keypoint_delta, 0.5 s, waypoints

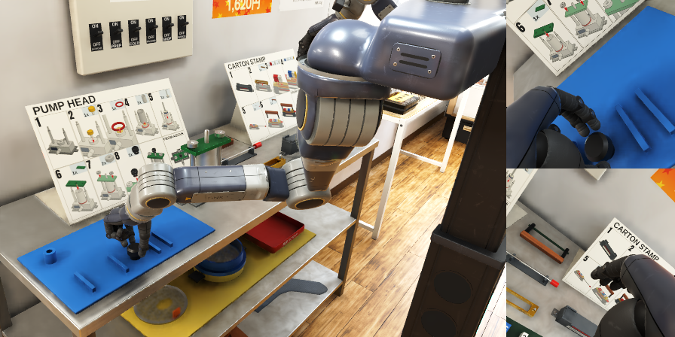R 205 292 1254, 0 100 0, -78 0 63, 96, tips 15 -12 123, 21 106 124, 4 106 125, -13 107 122, -28 104 102. L -216 611 775, 0 100 0, 72 0 -70, 37, tips 15 -21 125, 24 -72 126, 6 -73 126, -10 -40 66, -21 -39 59. Base. Camera 643, 3 46 89, 100 -7 0

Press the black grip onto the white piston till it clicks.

R500500500 L500504500484499516517499484t500494500i500507500m500508500r500500500l500500500 B500500500
